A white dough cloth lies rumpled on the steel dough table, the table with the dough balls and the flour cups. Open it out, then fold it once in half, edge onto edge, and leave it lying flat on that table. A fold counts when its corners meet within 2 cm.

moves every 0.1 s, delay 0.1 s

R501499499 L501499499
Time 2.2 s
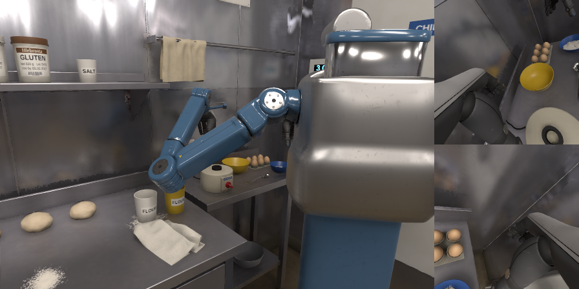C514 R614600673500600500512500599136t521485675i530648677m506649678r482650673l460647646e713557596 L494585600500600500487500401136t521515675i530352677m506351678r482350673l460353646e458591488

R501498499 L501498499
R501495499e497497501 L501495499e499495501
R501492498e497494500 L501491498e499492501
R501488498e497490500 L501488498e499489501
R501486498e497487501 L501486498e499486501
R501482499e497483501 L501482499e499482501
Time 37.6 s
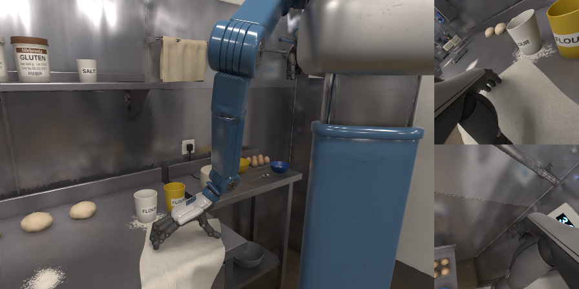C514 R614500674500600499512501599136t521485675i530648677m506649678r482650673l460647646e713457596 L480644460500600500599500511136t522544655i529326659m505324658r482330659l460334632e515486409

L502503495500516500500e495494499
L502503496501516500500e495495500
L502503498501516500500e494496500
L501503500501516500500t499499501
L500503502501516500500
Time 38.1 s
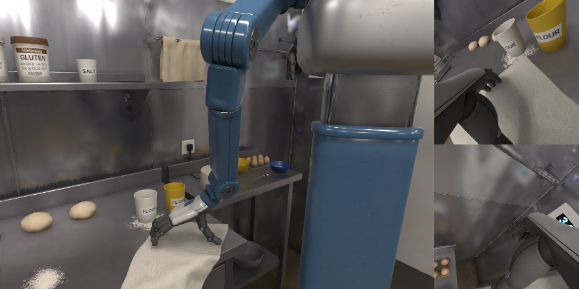C514 R614500673500600499512501599136t521485675i530648677m506649678r482650673l460647646e713457596 L480644458500600499599500485136t522544655i530326659m505324658r482330659l460334632e511482409

L500503503501516500500
L500503504500517500500t500497502e490498504
L499502505500517500500t500495503i500502501m501502501e487498505
L498502508501516500500e487499506
L498503509501515500500
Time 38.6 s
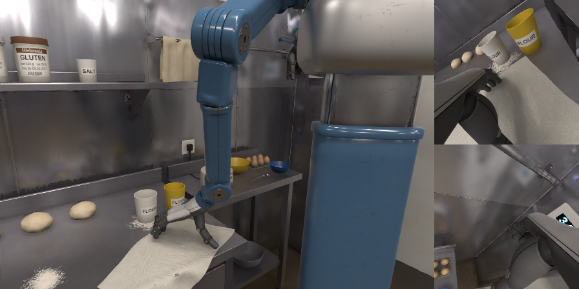C514 R614500673500600499512501599136t521485675i530648677m506649678r482650673l460647646e713457596 L479644461499600499590500456136t522544655i530327659m505325658r482330659l460334632e506480410

L498503510501515500500
L499503509501515500500t499497502
L500503509501516500500
L502503509501516500500t499498502i500500501m500500501
L504503508501517500500t499498501
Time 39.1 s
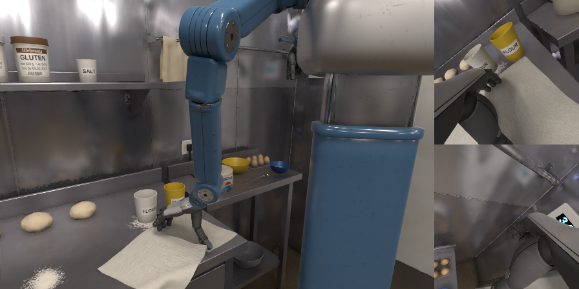C514 R614500673500600499512501599136t521485675i530648677m506649678r482650673l460647646e713457596 L478644466499600500575500433136t522544655i529327659m505325659r482331659l460334632e500478413

L506503508500517500500
L509503509500513500500
L514503511501508500500
L517503513501502499500m501502501
L519503515501498499500
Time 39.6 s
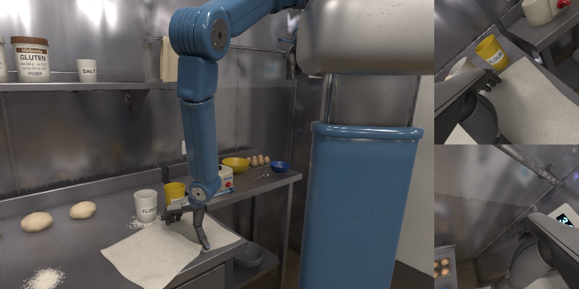C514 R614500673500600499512501599136t521485675i530648677m506649678r482650673l460647646e713457596 L482644471499600500559501419136t520544654i529326659m505324659r482330659l460334632e494477416

L520503514501495500500
L518503512500495500500
L512503507
L505503503
hold
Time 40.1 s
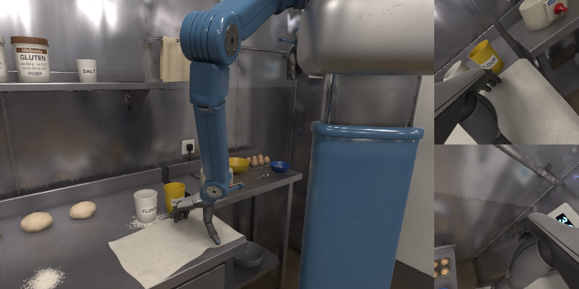C514 R614500673500600499512501599136t521485675i530648677m506649678r482650673l460647646e713457596 L489644476499600500564500423136t520544655i529326659m505324659r482330659l460334632e500480414

hold
hold
hold
hold
L502499500
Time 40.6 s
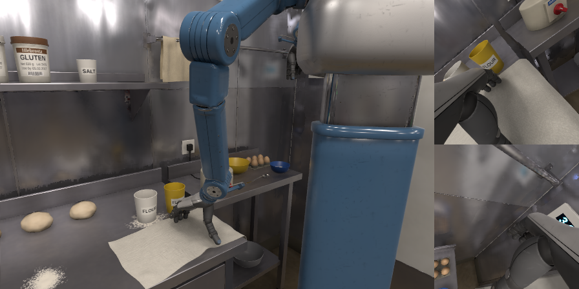C514 R614500673500600499512501599136t521485675i530648677m506649678r482650673l460647646e713457596 L489644476499600500564500423136t520544655i529326659m505324659r482330659l460334632e500480414

L502495500e494496501
L503492503501500500500t501499501i501501500e473492513
L502489501t501501500i501498497m500499498r500493493l499493493e451488528
L500485499e444484535
L500481498i500498498m500499499e445482539
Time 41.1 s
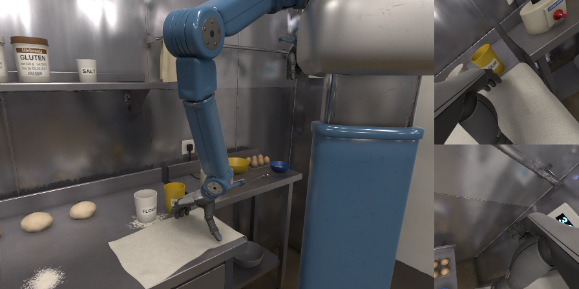C514 R614500673500600500512500599136t521485675i530648677m506649678r482650673l460647646e713457596 L490641477499600501564501423136t521542656i530327659m506325659r482329658l459332630e490477419

L502478498e449482540
L502479498e458484537
L502482498e468488531
L502489499e481492519
L502496499
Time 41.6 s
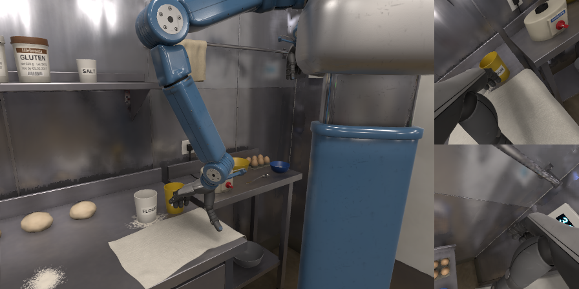C514 R614500674500600500512501599136t521485675i530648677m506649678r482650673l460647646e713457596 L489630477499600501564502423136t522543656i530325657m506324658r482324652l458328625e468469437

hold
hold
hold
Lt500497503i498503504m500510504r500502502
Lt504491509i496512511m500547506r500526508l501511510
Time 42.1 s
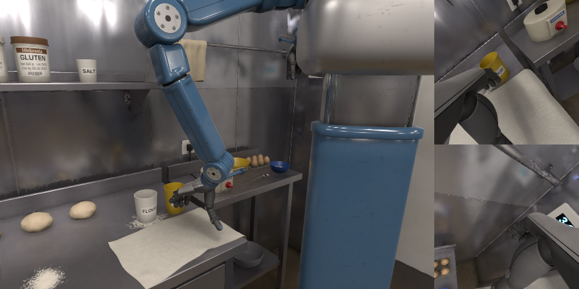C514 R614500673500600500512501599136t521485675i530648677m506649678r482650673l460647646e713457596 L490630477499600501564501423136t522543656i530325657m506325658r482324653l458328625e466468438

Lt500482515i494520516m501594480r501589497l505556526
Lt498478515i494521514m503591455r502605461l509602502
Lt499483509i496516508m503554450r503575438l510597453
Lt501491504r503528453l506551439
Lt500497501m500504490r501506481l502510464
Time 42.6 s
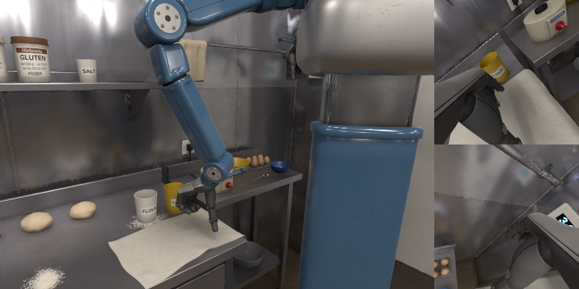C514 R614500673500600499512501599136t521485675i530648677m506649678r482650673l460647646e713457596 L490630477499600500564501423104t522518674i522350676m508435615r484440608l469443609e466468438

Lm501502493r501501495l500500488
L501499500500499500500t499497501i500502501r500501494l501499494
L503497501501492502500t500494502i500503501
L506496503501485504500t500496501i500501500m500500499r500500497
L508495503501482505500i500503501
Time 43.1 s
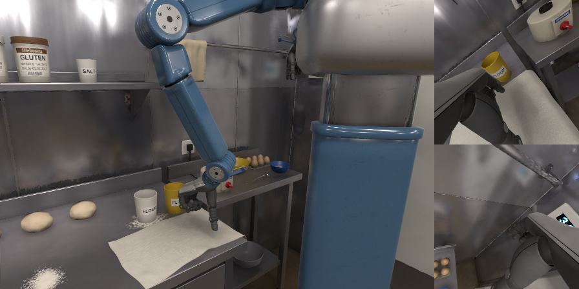C514 R614500674500600499512501599136t521485675i530648677m506649678r482650673l460647646e713457596 L490630477498600501570502428094t521512676i522354677m509438606r486443594l470445585e468469437

L509495504502482505500t500499500i500505501e521514485
L508496504502482505500t500499500
L508496505501481505500t500493502i500508502m500500499r500500498l500500499
L507496505501481505500t500498500i500501500m499500500r500500499l501500500
L507496505501482505500t500496500i500503500r500500501
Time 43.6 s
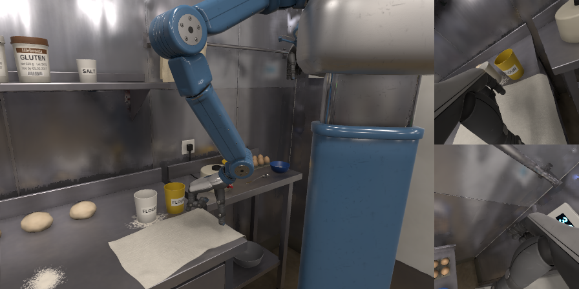C514 R614500673500600499512501599136t521485675i530648677m506649678r482650673l460647646e713457596 L494627480489599501589510456086t522507678i522362679m509438605r486443593l470444584e479476428

L507496505501482506500t500499499m500500501r500500501l500500501e527521490
L508496506501482506500t500497499i500503499e528523492
L509496506502482506500t500497500i500503500e531525493
L509497506501482507500t500495500i500504500e533527495
L510498507501482507500t500495500i500504500e535529499
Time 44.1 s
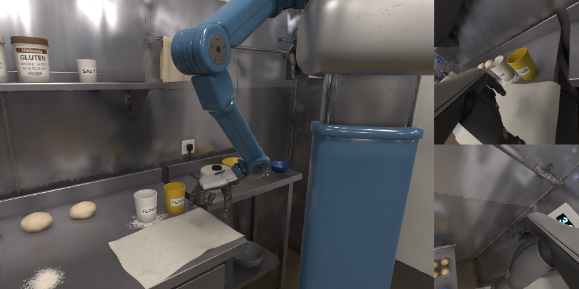C514 R614500674500600499512501599136t521485675i530648677m506649678r482650673l460647646e713457596 L497626484480598499597520488079t522503677i522366678m509438606r486443594l469444585e494486422

L510499508500483507500t500496500
L510500507500484507500t499496500i499504500
L510501508499485508500t500494500i500505500m500500499r500500499l501500499
L512502508499486508500t500484501i500515501m500500496r500500496l501499497
L512503509499487508500t500499500i500501500m500501500r500500499l501500500
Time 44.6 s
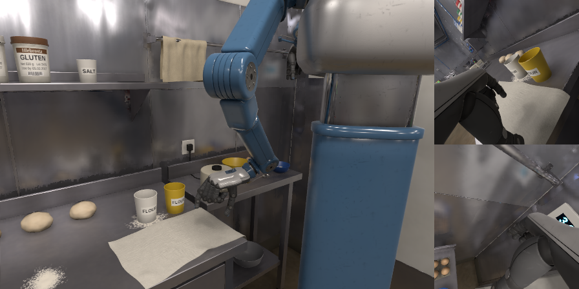C514 R614500674500600499512501599136t521485675i530648677m506649678r482650673l460647646e713457596 L502625488469595491593532516066t521494677i522374678m509438605r486443593l470444584e513501422

L512504509498487508500t500501499i500499499m500500501r500500501e529532519
L513505509497488508500t500500499i500500499m500500502r500500502
L514506509497490508500
L514506510497491509500t500495500i500505500
L514507511496491509500t501485500i501515500m500500497r500500497l500500498
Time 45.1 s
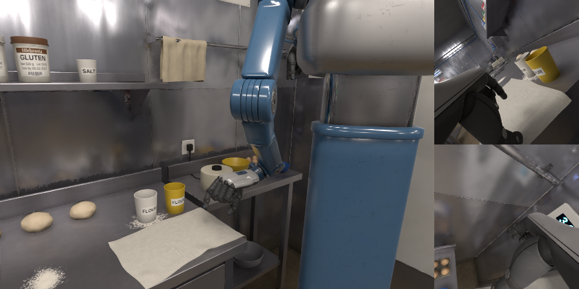C514 R614500674500600499512501599136t521485675i530648677m506649678r482650673l460647646e713457596 L508628493458589480582546534058t522488676i522379678m509438605r486443594l470444584e529516431

L514508510495492508500t500497500i500503500m500500501r500500501l500500501
L514509510495492509500t499498500i499501500m500500501r500500501l500500501
L514509511496492509500t499501500i499500500e534524533
L515510511496492509500e545521532
L514510509495493508500t501490499i501510499m500500497r500500497l500500497e548518532
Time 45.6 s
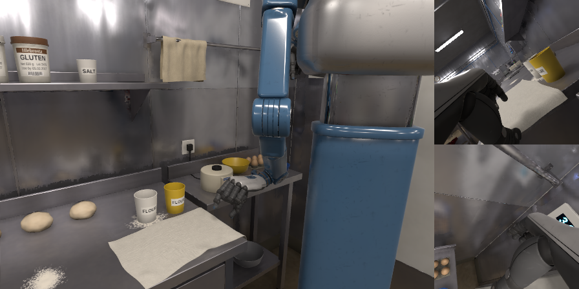C514 R614500674500600499512501599136t521485675i530648677m506649678r482650673l460647646e713457596 L514632498448579467568561541047t521481677i521387678m509438605r486443594l470444585e544530446

L511510507496494507500t500497500i500502500m500499500r500500499l501500500e540515531
L508510504497495506500t500496500i500502500m500500501r500500501e530511529
L504511501498497505500t500497500i500503500m500500501r500500501l500500501e517509524
L501511499499498503500t500500501i500501500m500500501r500500501
L497511497t500500501
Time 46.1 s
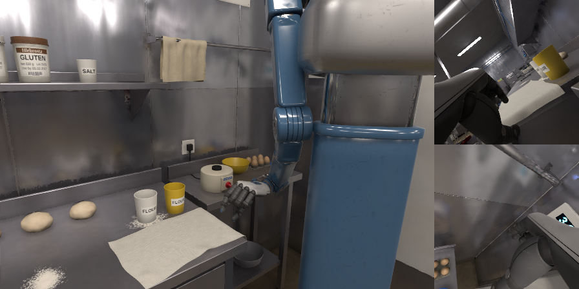C514 R614500674500600499512501599136t521485675i530648677m506649678r482650673l460647646e713457596 L518637501443570457556571542037t522474676i522394678m509438605r486443594l470445584e563537460

L495511496500499500500t500494500i500505500m500500499r500500499l501500499e493504511
L494511495t500497499i500501500m500501500r499500500l501500500e486504510
L494510495t500496499i500502500m500501500r499500500e484503508
L497506496t500501500i500499500m500500501r500500501e489502505
hold
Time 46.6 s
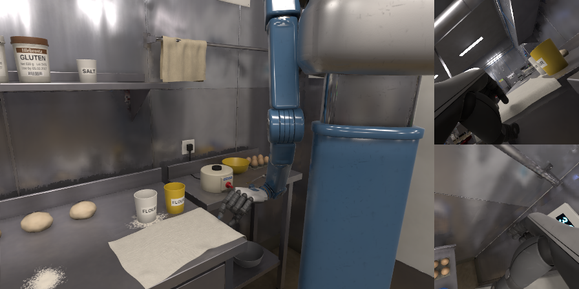C514 R614500673500600500512501599136t521485675i530648677m506649678r482650673l460647646e713457596 L515643499443569456555572542032t522471676i522395678m509439605r485443594l470445584e559539466

hold
hold
L495500496i500501500e493500500
L489500493t500497500i500503500m500500499r500500499e489499498
L485499491t500499500i499500500m500499500
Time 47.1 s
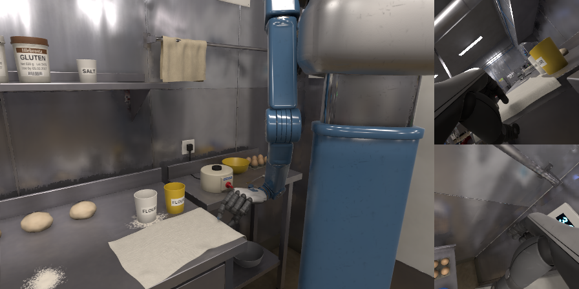C514 R614500674500600499512501599136t521485675i530648677m506649678r482650673l460647646e713457596 L514644498443569456555572543033t522472677i522395678m509439606r486443594l470445584e557539466

L486499491t500497500i500502500
L488498492t500492499i500507499m500500497r500499497l500499498
L492496495t500498500i500503500m500500501r500500501l500500501
L497494498i500499500m500500501r500500501l500500501
L500492499t500496499i500505499m500499500r499500500l501500500
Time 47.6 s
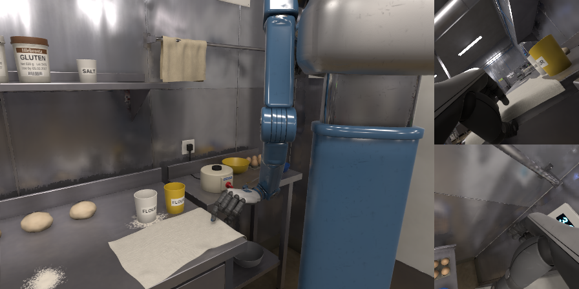C514 R614500673500600499512501599136t521485675i530648677m506649678r482650673l460647646e713457596 L508643495444570456555572543026t522466676i522400678m509438605r486443593l470444584e552538463

L502492500t499500500i499500500m500500501r500500501l501500500
L502493500t499497501i499502501m500500501r500500501
L502494500t500498501i500502501
L502495500t500496500i500505500e504500499
L502497501t500495500i500506500e505500501
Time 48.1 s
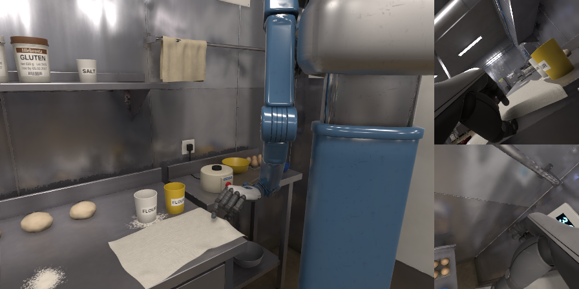C514 R614500674500600499512501599136t521485675i530648677m506649678r482650673l460647646e713457596 L508639495443570456555572543022t521463677i522402678m509438605r486443594l470444585e552537460

L502498501t500495500i500506500e504501503
L502499501t500496500i500506500
L503500500t500496500i500506500
L503500500t500496500i500506500
L503500500t500495500i501506500
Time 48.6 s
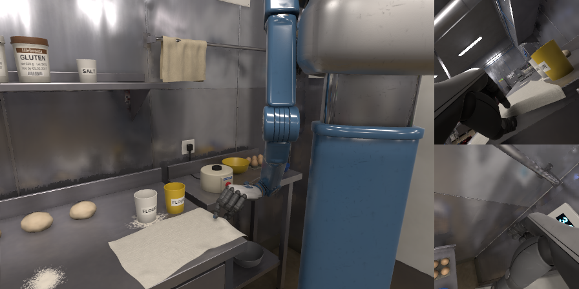C514 R614500674500600499512501599136t521485675i530648677m506649678r482650673l460647646e713457596 L509639496443570456555572543011t521456677i522411679m509438606r486443594l470444585e554537460

L502500500t500495500
L502500500t500492498i501509498m500500499r500500499l500500499
L502499500t502480494i503521493m500500495r500500496l500500497
L502499500t502478492i504523491r500500496l501500496
L502500500t499506502i499494502m500500502r500500501l500500501
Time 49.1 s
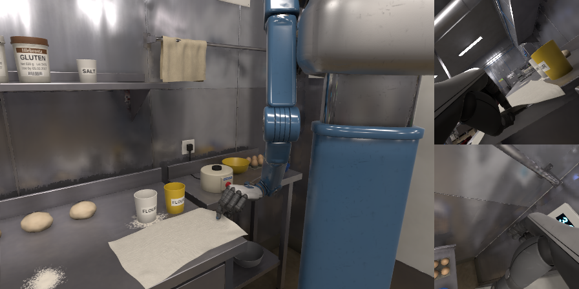C514 R614500673500600499512501599136t521485675i530648677m506649678r482650673l460647646e713457596 L510639497443570456555572543000t522445675i524424676m509438602r486443591l470444582e554537461

L503500500t500495498i501506498m500500502r500499501l500500501
Lt502482494i503518493m500500497r500499497l500499498
L501499500t503473489i505526488r500500496l501499496
Lm500500495r500500496l501499496
Lm500500496r500499496l501499497
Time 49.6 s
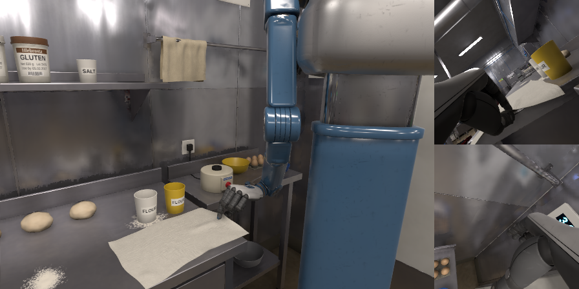C514 R614500673500600499512501599136t521485675i530648677m506649678r482650673l460647646e713457596 L511639497443570456555572543000t522444675i523425676m509438600r486443589l470443580e555537461

L501499499i505525489m500500496r500499496l501499497
Lm500500496r500499496l500499497
Lt503475490m500500496r499499496l500499497
Lt503474490i505525489m500500496r499499496l500499497
Lm500500496l500499497
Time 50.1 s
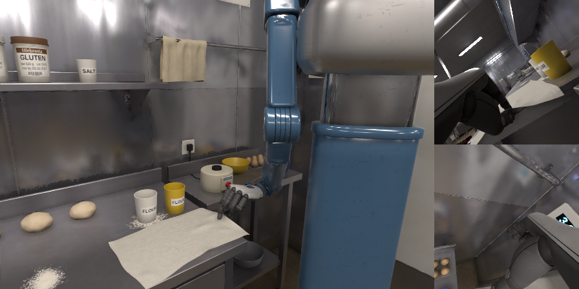C514 R614500673500600499512501599136t521485675i530648677m506649678r482650673l460647646e713457596 L511639497443570456555572543000t522443675i524426676m509438593r486441582l470442575e555537461

Lt503473489i505525488m500499497r500498498
Li505526488m500498498
L498495497r500498499
L494486494502500498500
L489478490503500496500t503472489
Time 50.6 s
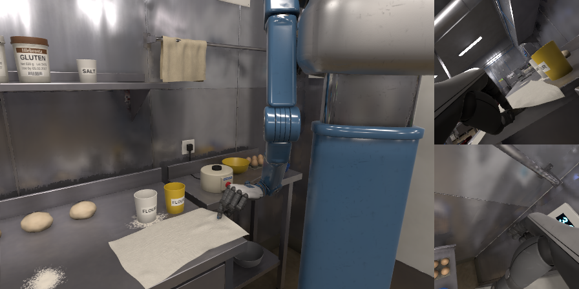C514 R614500674500600499512501599136t521485675i530648677m506649678r482650673l460647646e713457596 L511639497443570456555572543000t522443675i524427677m509436589r486440580l469441572e554537461

L486472487504500496500
L484468485504501496500i505527487
L483467485504501496500t503472488
L482468485504500496500
L482469484504500496500
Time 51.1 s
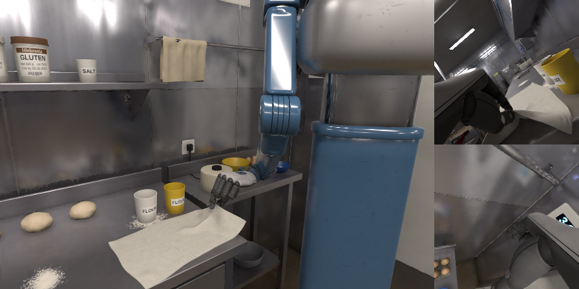C514 R614500673500600499512501599136t521485675i530648677m506649678r482650673l460647646e713457596 L503623491451578462562562548000t522442675i524426677m509436589r486439580l469441572e548528442

L481469483505500495500
L480471481505501495500
L479473479505501495500e484472469
L478476477505500495500e484471471
L478478476505500495500e486469472
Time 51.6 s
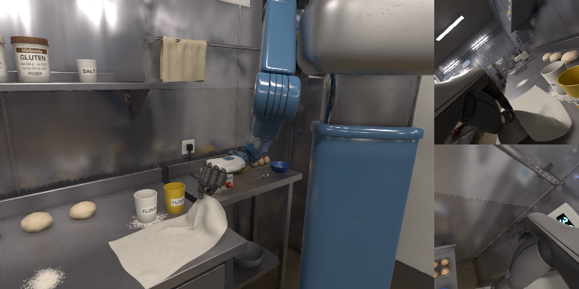C514 R614500674500600499512501599136t521485675i530648677m506649678r482650673l460647646e713457596 L492609482460586469568551552000t522442675i524426677m509436589r486439580l469441572e541513424

L477479476505500495500
L477479476505501495500
L477479476505501494500
L477481475505500494500e488463476
L477485474505500494500e487464479
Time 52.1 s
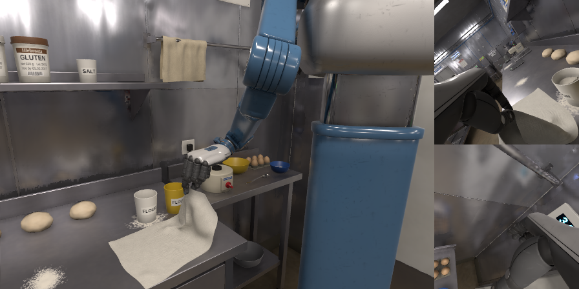C514 R614500673500600499512501599136t521485675i530648677m506649678r482650673l460647646e713457596 L480599470470593477573538556000t522442675i524426677m509436589r486439580l469441572e534495409

L477491474505500494500
L476497474505500495500e509478486
L476501474504500495500e528491490
L479505474503500496500e531497493
L481508475504501497500e522499496
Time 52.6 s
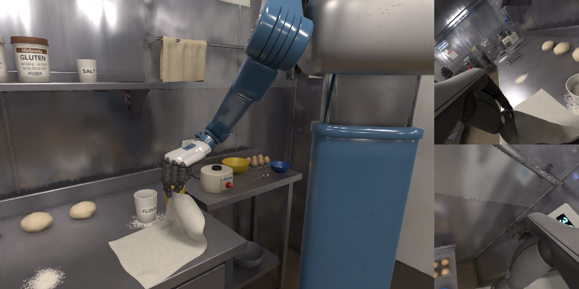C514 R614500673500600499512501599136t521485675i530648677m506649678r482650673l460647646e713457596 L467598458481597484577525560000t522441675i524425677m509436589r486439580l469441572e536481400

L481511476504501497500e513500498
L480513477503500497500e506501500
L481515479503500497500e500501501
L482516481503500498500
L484517482503500498500
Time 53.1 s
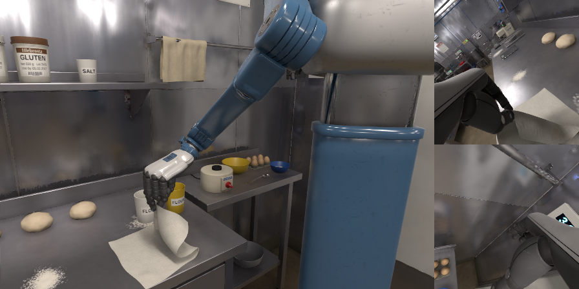C514 R614500674500600499512501599136t521485675i530648677m506649678r482650673l460647646e713457596 L457605447488599491578515560000t522441675i524425677m509436589r486439580l469441572e541480399

L485518484503500497500
L486519486502500497500
L487520487502500497500
L487520488503500497500
L487520488503500497500e483504506
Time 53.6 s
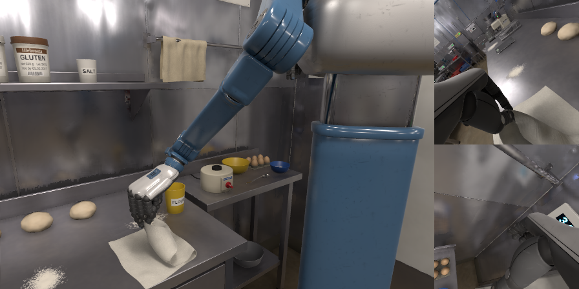C514 R614500673500600499512501599136t521485675i530648677m506649678r482650673l460647646e713457596 L449616440494600495579508561000t521441675i524425677m509436589r486439580l469441572e535482400

L487520488502500497500
L488519488502500497500
L489516490502500498500
L493511492501500499500
L497504496
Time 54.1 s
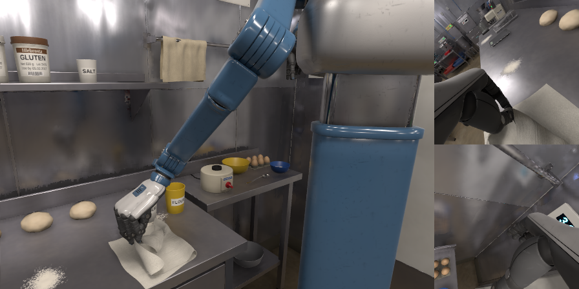C514 R614500673500600499512501599136t521485675i530648677m506649678r482650673l460647646e713457596 L442626435499600500579501561000t521441675i524425677m509436589r486439580l469441572e528484404

L501500498500499500500
hold
L502499499500500500500
hold
hold
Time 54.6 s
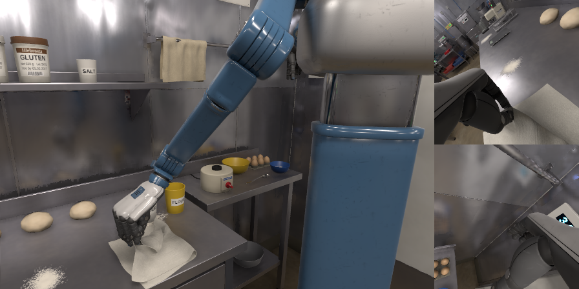C514 R614500674500600499512501599136t521485675i530648677m506649678r482650673l460647646e713457596 L442627435500600500579500561000t521441675i524425677m509436589r486439580l469441572e527485404

hold
hold
hold
hold
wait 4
L506492503500500501500
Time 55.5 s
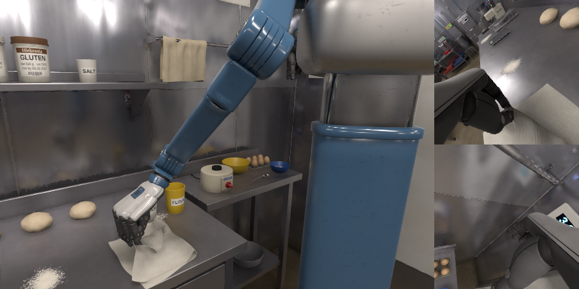C514 R614500674500600499512501599136t521485675i530648677m506649678r482650673l460647646e713457596 L441627435500600500579500561000t521441675i524425677m509436589r486439580l469441572e527485404

L512484507499500502500e507494494
L517478511498500502500
L519474513498500503500
L521473514498500503500
L521474513497500503500
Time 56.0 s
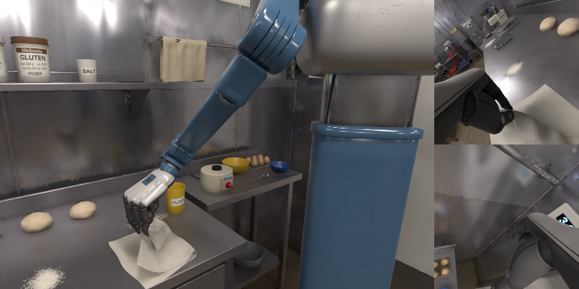C514 R614500674500600499512501599136t521485675i530648677m506649678r482650673l460647646e713457596 L448618440496600497579505561000t521441675i524425677m509436589r486439580l469441572e532482401

L520475513497500503500
L519475513498500503500
L520476512498500503500e523500497
L520476512498500503500e523502499
L520477513498500503500
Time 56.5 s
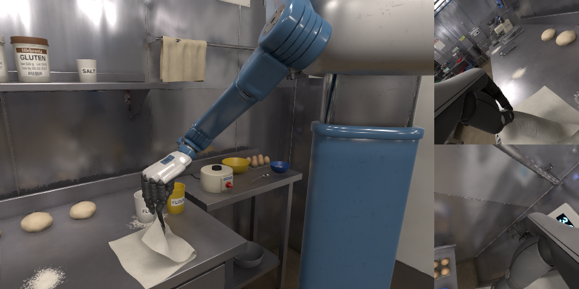C514 R614500673500600499512501599136t521485675i530648677m506649678r482650673l460647646e713457596 L459604447490599492578513561000t521441675i524425677m509436589r486439580l469441572e543480398

L520478512497500503500
L520481512497500503500
L520485512498500503500e511502501
L519494511e503501501
L516503509e495501501
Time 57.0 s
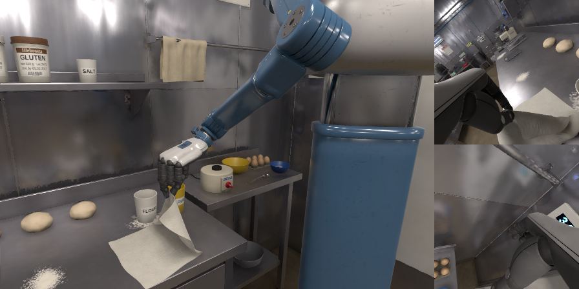C514 R614500674500600499512501599136t521485675i530648677m506649678r482650673l460647646e713457596 L468594454484598488577520560000t521441675i524426677m509436589r486439580l469441572e553480398

L508512503e490502501
L499516495501500499500e487501501
L491518489502500498500e486500500
L488517487502500497500e486500500
L486518485502500497500e487500501
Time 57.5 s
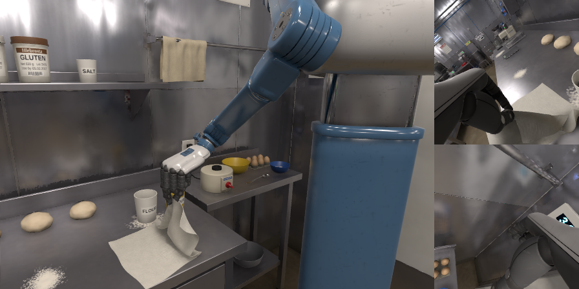C514 R614500674500600499512501599136t521485675i530648677m506649678r482650673l460647646e713457596 L469601454485598489578519560000t521441675i524425677m509436589r486439580l469441572e548481398

L484517484502500497500e486499501
L483518484503500497500e485500502
L482519484503500497500e485501502
L482519484502500497500e485502503
L483519484502500497500e484502503
